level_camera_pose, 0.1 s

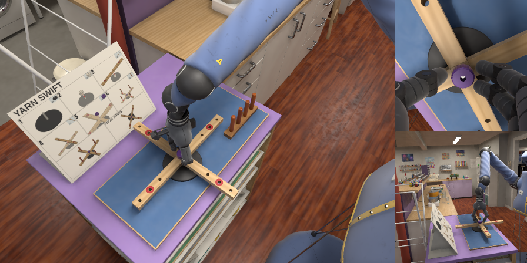R -53 813 502, 0 100 0, -38 0 93, 38, tips 0 -31 176, 15 29 178, -15 29 178. Camera 908, 0 81 59, 100 0 0
R487703375500600500462500593038t500500500i500500500m500500500

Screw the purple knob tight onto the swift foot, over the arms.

R487703376500600500463500593035t500502500i500498500m500497500
